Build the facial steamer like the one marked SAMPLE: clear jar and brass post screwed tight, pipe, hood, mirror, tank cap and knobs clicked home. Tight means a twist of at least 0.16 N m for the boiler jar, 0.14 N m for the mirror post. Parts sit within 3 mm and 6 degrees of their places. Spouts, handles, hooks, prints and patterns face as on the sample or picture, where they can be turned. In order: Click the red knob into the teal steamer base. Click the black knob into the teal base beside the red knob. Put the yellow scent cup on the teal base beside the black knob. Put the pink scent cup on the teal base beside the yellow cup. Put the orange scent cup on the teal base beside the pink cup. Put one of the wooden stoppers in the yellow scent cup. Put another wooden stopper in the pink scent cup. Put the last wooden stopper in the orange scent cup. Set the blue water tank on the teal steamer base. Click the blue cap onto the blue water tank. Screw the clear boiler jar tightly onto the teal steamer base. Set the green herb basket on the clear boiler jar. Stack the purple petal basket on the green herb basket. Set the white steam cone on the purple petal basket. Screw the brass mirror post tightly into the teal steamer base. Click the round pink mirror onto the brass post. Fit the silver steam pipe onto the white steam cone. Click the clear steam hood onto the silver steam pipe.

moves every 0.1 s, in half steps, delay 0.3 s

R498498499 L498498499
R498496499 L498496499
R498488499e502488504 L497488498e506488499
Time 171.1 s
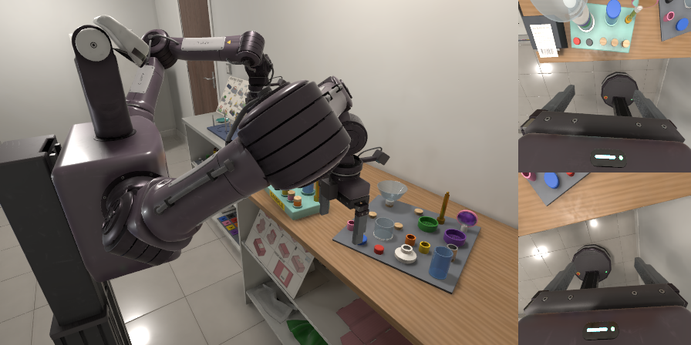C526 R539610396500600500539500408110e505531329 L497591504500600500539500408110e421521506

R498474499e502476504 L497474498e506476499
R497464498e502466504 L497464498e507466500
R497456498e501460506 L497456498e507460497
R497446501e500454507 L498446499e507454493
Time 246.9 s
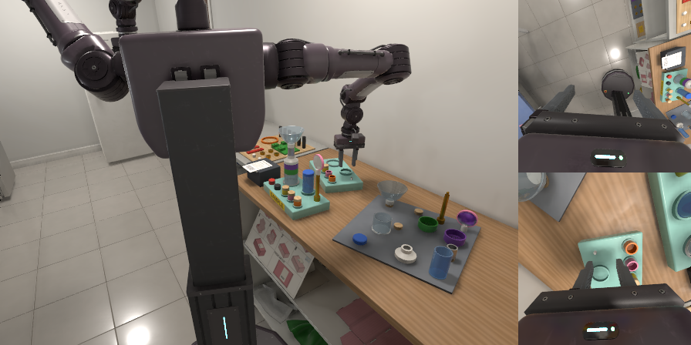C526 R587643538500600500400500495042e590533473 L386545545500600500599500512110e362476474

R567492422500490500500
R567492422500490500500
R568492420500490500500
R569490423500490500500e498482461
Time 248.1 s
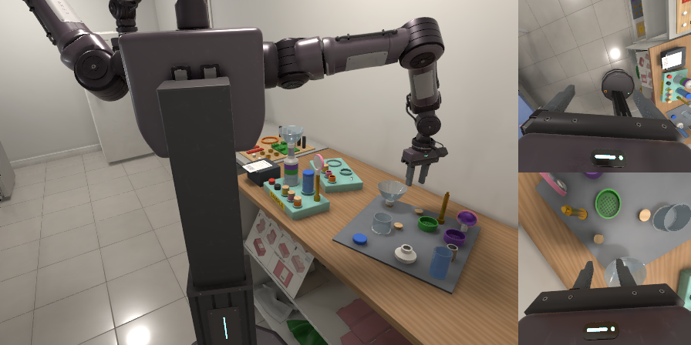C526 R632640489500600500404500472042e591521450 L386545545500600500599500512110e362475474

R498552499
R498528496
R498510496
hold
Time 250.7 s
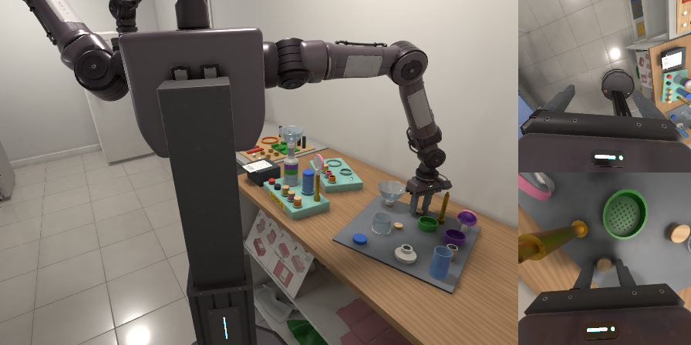C526 R634665487499600500404499471027e591533466 L386545546500600500599500512110e362475474

hold
R499490497
R499478497
R498454499
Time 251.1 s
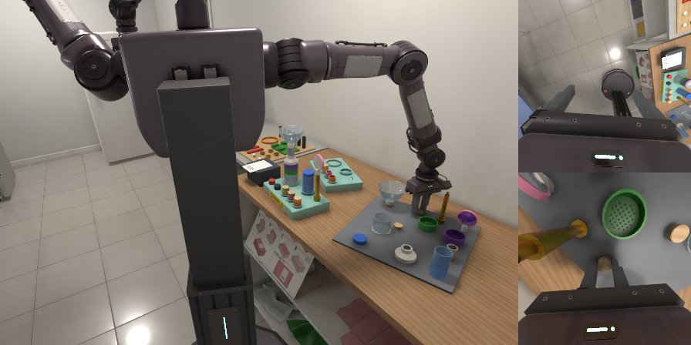C526 R634665487499600500404499471026e591533466 L386545546500600500599500512110e362475474

R494428501
R491410504
R486400508500500500500
R468418525
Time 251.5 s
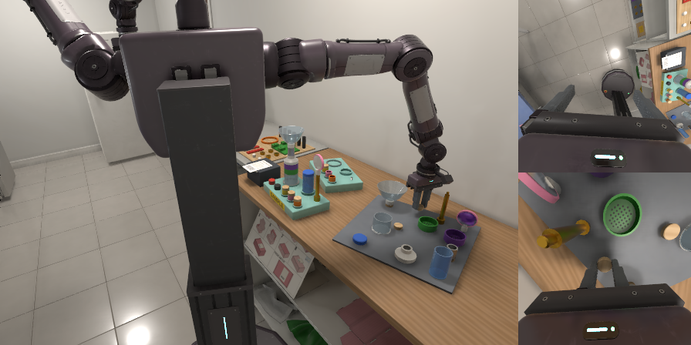C526 R634655487500600500404500471026e592527458 L386545546500600500599500512110e362475474

R442458551
R424490570
R419502577
R418506576
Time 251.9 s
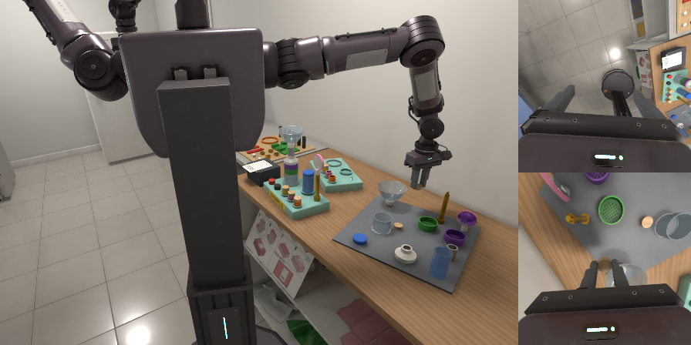C526 R627639493500600500404500471026e591520449 L386545545500600500599500512110e362475474

R420504573
R419504570
R419504570
R420508573
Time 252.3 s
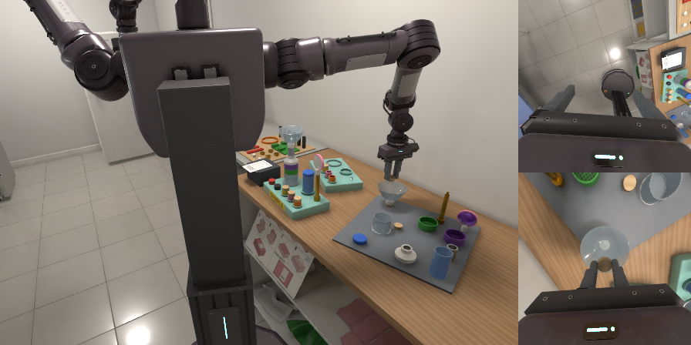C526 R610640510500600500404500471026e592523455 L386545546500600500599500512110e362475474

R420510573
R420512573
R420512573
R421510571
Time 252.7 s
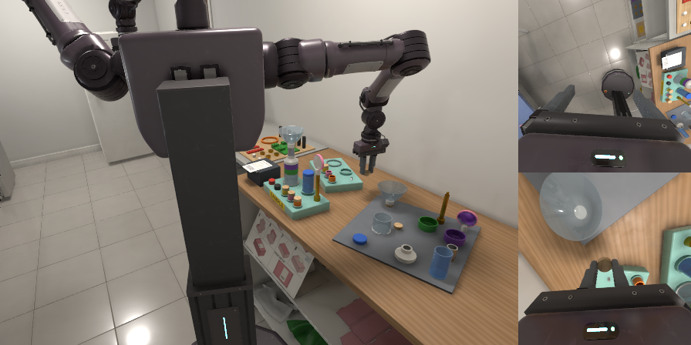C526 R592642526500600500404500471026e591529466 L386545546500600500599500512110e362475474

R422510569
R431508558
R448506546
R466504528
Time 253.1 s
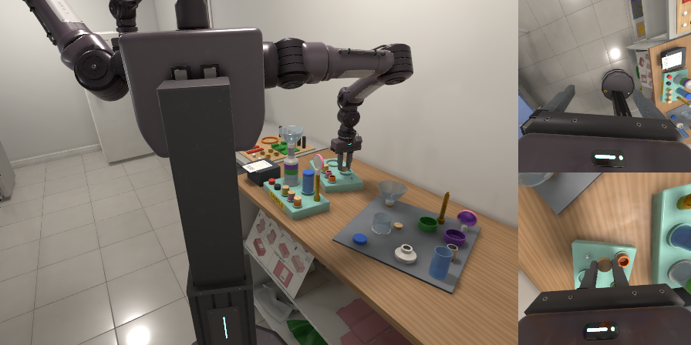C526 R575645543500600500404500471026e588537480 L386545546500600500599500512110e362475474

R482500514
R491498506
R496498500
hold
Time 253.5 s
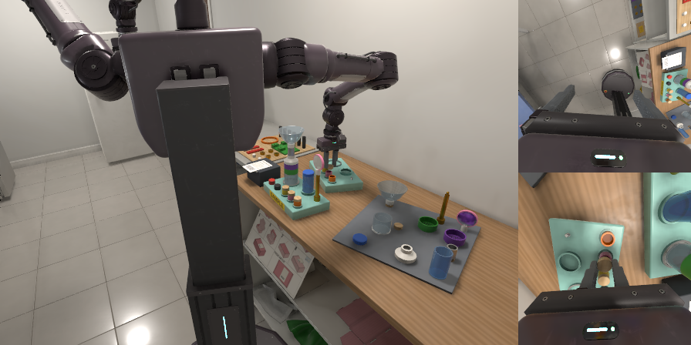C526 R567647550500600500404500471026e585541487 L386545546500600500599500512110e362475474

hold
hold
R499506497
R500512496
R500514496
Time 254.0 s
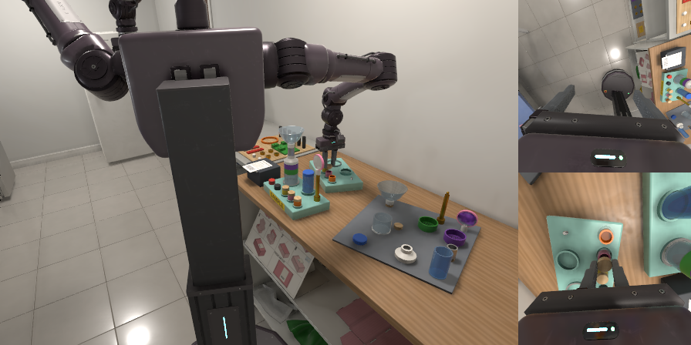C526 R566647551500600500404500471026e584542488 L386545546500600500599500512110e362475474

R499512497
R499514497
R499514497
R497512498
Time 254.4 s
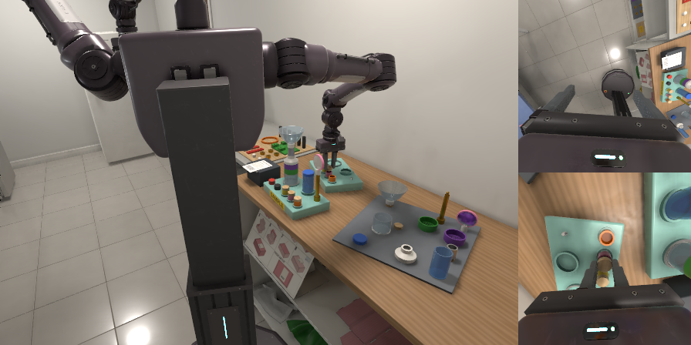C526 R567649550500600500404500471026e584543488 L386545546500600500599500512110e362475474

R498512496
R499510497e495500511
R499512497
hold
